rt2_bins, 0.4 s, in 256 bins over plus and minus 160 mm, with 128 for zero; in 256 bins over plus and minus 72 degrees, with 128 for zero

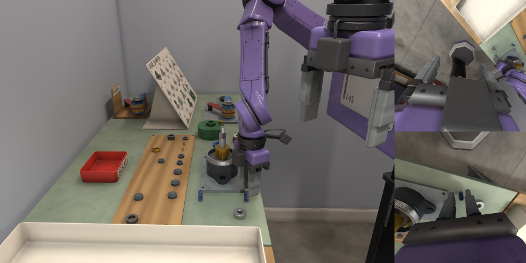R 400 -15 33, 0 0 -100, -25 97 0, 25. L 375 282 332, 0 0 -100, 38 -92 0, 94. Base. Camera 616 648 500, -11 -91 -41, -99 14 -3

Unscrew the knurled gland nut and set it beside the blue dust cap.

0 140 89 199 128 128 88 108 128 128 128 128 128 128 0 128 128 128
